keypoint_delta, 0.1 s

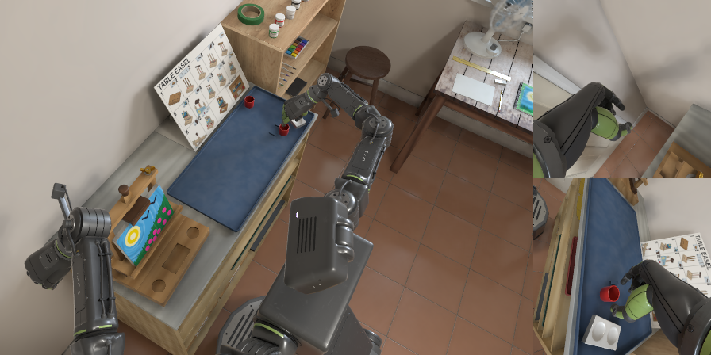R 210 1192 1026, -12 97 23, -87 1 -50, 29, tips 15 17 124, 15 77 126, 6 44 74, -10 41 66, -22 39 59. L -384 896 310, -13 98 17, 81 0 58, 15, tips 15 -26 125, 15 -68 126, 6 -44 74, -10 -41 66, -21 -39 60. Base. Camera 1276, 8 84 54, 100 -10 0

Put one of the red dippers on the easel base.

R499503500496500498503500503t500500500i499500500m500499500r500500499l500501500 L500500500497500498504500503t500500500i500500500m500500500r500500500l500500500 B500500500
